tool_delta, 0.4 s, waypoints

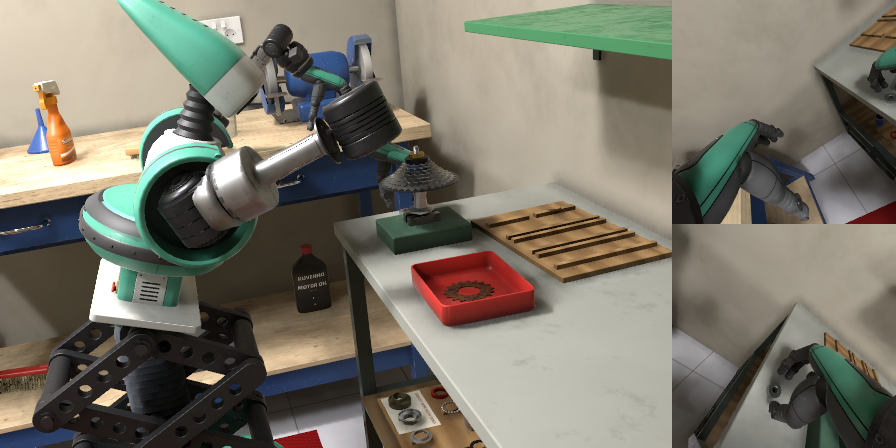R 85 460 1463, 0 100 1, 98 0 22, 40, tips 15 19 124, 24 74 125, 6 74 125, -10 40 66, -22 39 60. L -40 331 1696, 0 100 -1, -97 0 -23, 96, tips 15 12 123, 21 -106 124, 4 -106 125, -13 -107 122, -28 -104 102. Base. Camera 1315, -4 32 95, 99 12 0

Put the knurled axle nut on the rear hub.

R500500521500500500501t500500500i500499500m500500500r500500500l500500500 L500500499 B500500500
